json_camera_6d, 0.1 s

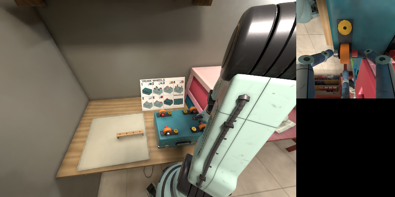R 369 172 624, 20 69 69, 39 -71 59, 71, tips 0 -44 146, 38 22 146, -37 21 146. Base. Camera 757, 0 -72 -69
{"arm": {"position": [0.369, 0.172, 0.624], "rotation": [-0.898, -0.148, 0.414, 0.389, -0.706, 0.591], "gripper": 0.071, "thumb": [0.000, -0.044, 0.146], "index": [0.038, 0.022, 0.146], "middle": [-0.037, 0.021, 0.146]}, "base": [0.000, 0.000, 0.000]}

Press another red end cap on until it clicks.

{"arm": {"position": [0.369, 0.173, 0.624], "rotation": [-0.898, -0.148, 0.414, 0.389, -0.706, 0.591], "gripper": 0.063, "thumb": [0.000, -0.040, 0.146], "index": [0.034, 0.020, 0.147], "middle": [-0.033, 0.019, 0.147]}, "base": [0.000, 0.000, 0.000]}
